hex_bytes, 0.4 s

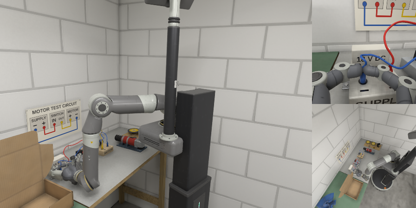R -538 629 1080, -81 4 58, 58 5 81, 0, tips 0 -14 157, 30 125 157, 0 8 160, -30 126 156. Base. Camera 1561, 1 22 98, 100 -3 0

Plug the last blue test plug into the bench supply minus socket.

7E87FC7FF800800800DEE80073B8488007F97FF80096786D8007F1811800800800
